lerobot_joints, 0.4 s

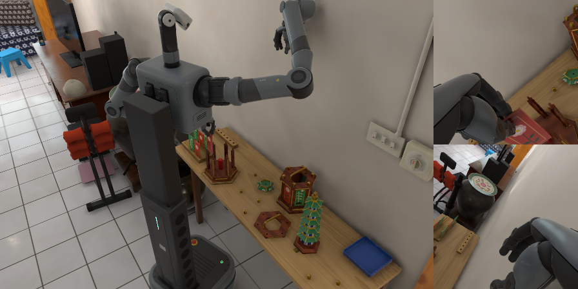R joints 69 83 -29 106 120 -86 -18, 520 -222 750, 1 -1 -100, 40 92 0, 38, tips 17 20 123, 26 74 125, 6 74 124, -13 40 67. L joints -17 43 -64 135 -32 -62 54, 288 50 302, 9 -2 -100, -93 36 -9, 0, tips 16 -39 123, 24 -54 125, 6 -55 124, -13 -42 57. Torso joints 925. Base. Camera -812 -994 1345, 60 54 -59, 65 -76 -4
{"right_j1.pos": 68.6, "right_j2.pos": 82.7, "right_j3.pos": -29.1, "right_j4.pos": 105.5, "right_j5.pos": 120.2, "right_j6.pos": -85.6, "right_j7.pos": -18.0, "right_grip.pos": 40, "right_thumb_x.pos": 17.1, "right_thumb_y.pos": 19.6, "right_thumb_z.pos": 123.2, "right_index_x.pos": 26.0, "right_index_y.pos": 74.0, "right_index_z.pos": 124.5, "right_middle_x.pos": 5.6, "right_middle_y.pos": 74.1, "right_middle_z.pos": 124.1, "right_ring_x.pos": -13.1, "right_ring_y.pos": 40.2, "right_ring_z.pos": 66.7, "left_j1.pos": -17.4, "left_j2.pos": 42.9, "left_j3.pos": -64.3, "left_j4.pos": 135.3, "left_j5.pos": -31.7, "left_j6.pos": -61.8, "left_j7.pos": 54.0, "left_grip.pos": 0, "left_thumb_x.pos": 16.4, "left_thumb_y.pos": -39.2, "left_thumb_z.pos": 123.5, "left_index_x.pos": 24.1, "left_index_y.pos": -54.3, "left_index_z.pos": 125.0, "left_middle_x.pos": 5.6, "left_middle_y.pos": -54.8, "left_middle_z.pos": 124.1, "left_ring_x.pos": -13.5, "left_ring_y.pos": -42.1, "left_ring_z.pos": 57.2, "t1.pos": 925.3, "forward.pos": 0.0, "left.pos": 0.0, "turn_left.pos": 0.0}

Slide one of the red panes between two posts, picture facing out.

{"right_j1.pos": 68.7, "right_j2.pos": 82.7, "right_j3.pos": -29.1, "right_j4.pos": 105.5, "right_j5.pos": 120.2, "right_j6.pos": -85.7, "right_j7.pos": -18.0, "right_grip.pos": 40, "right_thumb_x.pos": 17.3, "right_thumb_y.pos": 20.0, "right_thumb_z.pos": 123.2, "right_index_x.pos": 26.5, "right_index_y.pos": 74.2, "right_index_z.pos": 124.5, "right_middle_x.pos": 5.6, "right_middle_y.pos": 73.3, "right_middle_z.pos": 124.1, "right_ring_x.pos": -13.3, "right_ring_y.pos": 40.0, "right_ring_z.pos": 66.2, "left_j1.pos": -19.3, "left_j2.pos": 41.2, "left_j3.pos": -63.3, "left_j4.pos": 130.8, "left_j5.pos": -35.0, "left_j6.pos": -59.0, "left_j7.pos": 58.4, "left_grip.pos": 0, "left_thumb_x.pos": 18.6, "left_thumb_y.pos": -55.0, "left_thumb_z.pos": 117.4, "left_index_x.pos": 23.1, "left_index_y.pos": -44.3, "left_index_z.pos": 121.2, "left_middle_x.pos": 5.6, "left_middle_y.pos": -48.0, "left_middle_z.pos": 120.7, "left_ring_x.pos": -13.2, "left_ring_y.pos": -41.3, "left_ring_z.pos": 57.7, "t1.pos": 925.3, "forward.pos": -0.1, "left.pos": 0.0, "turn_left.pos": 0.0}
